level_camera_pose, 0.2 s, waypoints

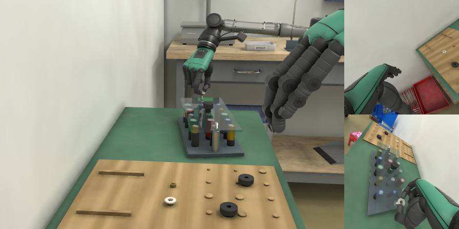R 91 319 1181, 0 100 2, -52 2 -86, 8, tips 18 30 107, 18 62 109, 6 45 63, -10 43 56, -22 42 50. L 168 133 406, 0 100 -1, 100 0 -2, 96, tips 15 12 123, 21 -106 124, 4 -106 125, -13 -107 122, -28 -104 102. Base. Camera 1227, 0 31 95, 100 -1 0
R523580545500600502448502414008t500500500i500500500m500500500r500500500l500500500 L542533351500600499600500498096t500500500i500500500m500500500r500500500l500500500 B500500500

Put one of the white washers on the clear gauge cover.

R522581545501600501448501414000t500505496i501492496l501500500
